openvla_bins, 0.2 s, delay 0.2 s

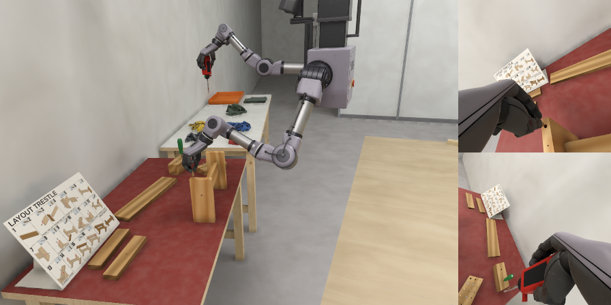R -127 -496 1867, -5 90 44, -92 13 -36, 32, tips -6 20 121, 22 63 123, 5 71 125, -14 78 122, -32 66 110. L -159 73 1401, 1 96 28, 99 -5 14, 0, tips 15 -41 124, 21 -53 125, 5 -55 125, -12 -43 56, -28 -40 51. Base. Camera 801, -6 -94 -34

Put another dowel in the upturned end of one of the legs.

128 128 128 128 128 128 44 128 128 128 128 128 128 128 128 128 128 128 128 128 128 128 128 130 129 128 128 128 0 128 128 128 128 128 128 128 128 128 128 128 128 128 128 128 128 128 128
